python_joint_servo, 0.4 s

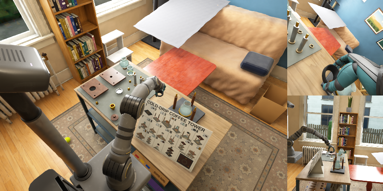R joints -22 37 2 83 -28 27 40, 598 211 201, 1 0 -100, 100 9 1, 50, tips 12 4 105, 18 67 106, 3 67 106. Torso joints 586. Base. Camera -35 -256 1063, 47 46 -75, 69 -72 -1
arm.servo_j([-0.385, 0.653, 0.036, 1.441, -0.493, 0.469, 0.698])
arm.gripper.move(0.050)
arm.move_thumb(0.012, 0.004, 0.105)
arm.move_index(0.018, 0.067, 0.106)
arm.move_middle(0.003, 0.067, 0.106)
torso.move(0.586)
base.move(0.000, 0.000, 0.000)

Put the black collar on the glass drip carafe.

arm.servo_j([-0.061, 0.681, 0.174, 1.313, -0.349, 0.528, 0.347])
arm.gripper.move(0.035)
arm.move_thumb(0.013, 0.011, 0.105)
arm.move_index(0.018, 0.063, 0.105)
arm.move_middle(0.003, 0.065, 0.105)
